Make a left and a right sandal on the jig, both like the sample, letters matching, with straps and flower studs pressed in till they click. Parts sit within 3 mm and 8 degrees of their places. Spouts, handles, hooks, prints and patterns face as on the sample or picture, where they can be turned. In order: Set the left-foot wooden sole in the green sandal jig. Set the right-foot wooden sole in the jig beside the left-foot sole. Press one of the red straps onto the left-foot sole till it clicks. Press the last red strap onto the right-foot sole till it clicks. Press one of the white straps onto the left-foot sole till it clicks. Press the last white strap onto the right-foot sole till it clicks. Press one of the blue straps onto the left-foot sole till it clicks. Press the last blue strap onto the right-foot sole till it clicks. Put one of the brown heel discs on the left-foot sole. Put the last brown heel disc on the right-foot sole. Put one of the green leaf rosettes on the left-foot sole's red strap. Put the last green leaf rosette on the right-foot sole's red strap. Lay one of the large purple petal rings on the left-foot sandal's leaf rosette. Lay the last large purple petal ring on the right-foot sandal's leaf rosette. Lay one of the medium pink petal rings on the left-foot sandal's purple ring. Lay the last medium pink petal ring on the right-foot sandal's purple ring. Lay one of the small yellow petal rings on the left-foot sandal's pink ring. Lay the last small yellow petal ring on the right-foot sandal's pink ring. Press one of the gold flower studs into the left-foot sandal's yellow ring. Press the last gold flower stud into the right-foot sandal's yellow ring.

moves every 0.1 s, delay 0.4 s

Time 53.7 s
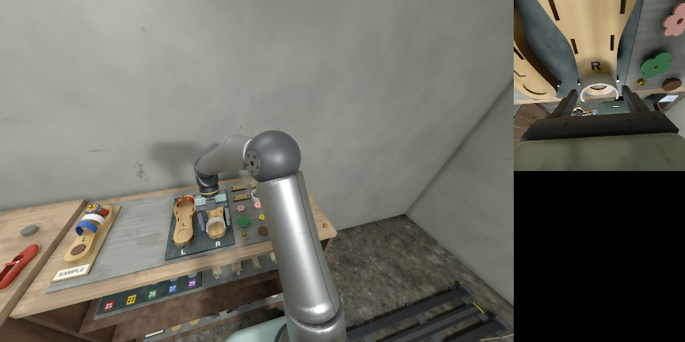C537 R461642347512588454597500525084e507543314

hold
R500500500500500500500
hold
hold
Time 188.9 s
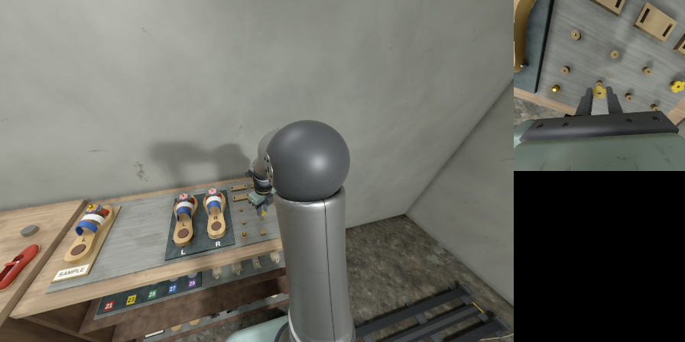C537 R506641364500600500572500570025e515531292

R450490509500509500500
R447497509500509500500
R447500509500509500500
R447501509500510500500
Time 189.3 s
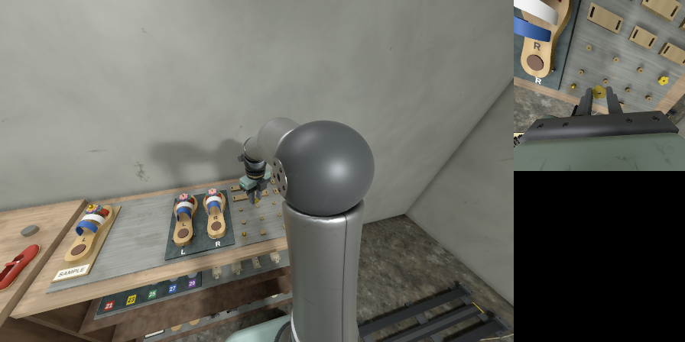C537 R496625366500600500576500566025e517528286

R447501509500510501500
R446500509500509501500
R447500509500509500500
R447501509500509500500
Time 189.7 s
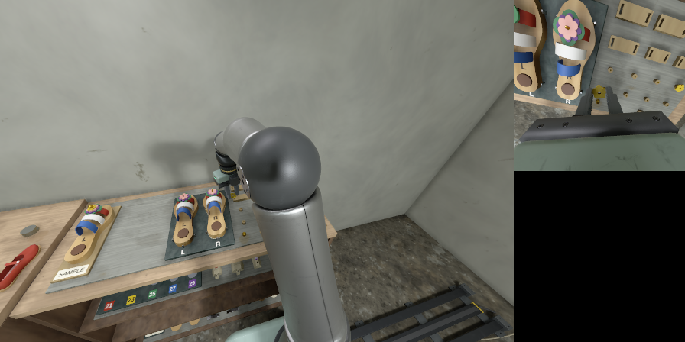C537 R473624369501600500584499554025e506532291

R447501509500509501500
R447501509501509501500
R450505509501509500500
R456509507500508500500e471528512
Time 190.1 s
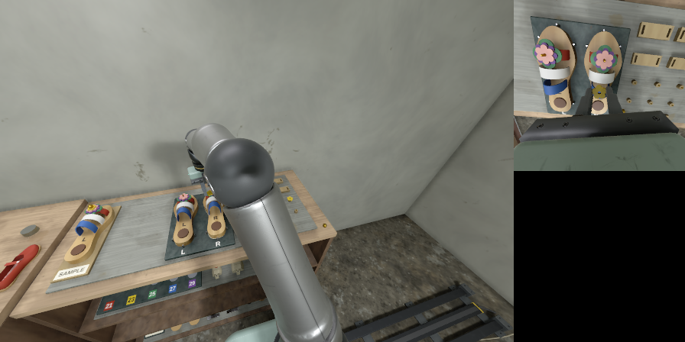C537 R450624373501600499591500541025e494539297

R471512505500505501500e479521508
R486513503500503501500
R495508502
hold
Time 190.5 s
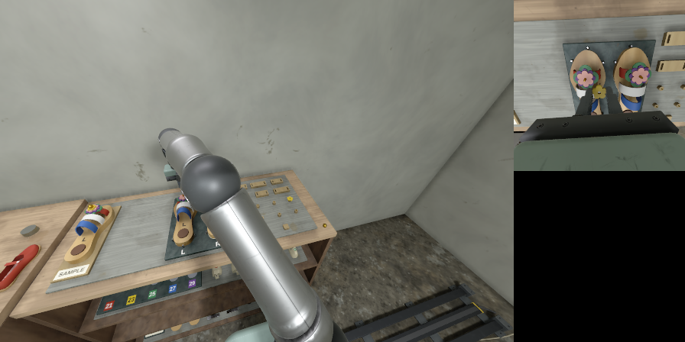C537 R427625377501600500596499528025e480550304

hold
hold
hold
R501503499501499500500
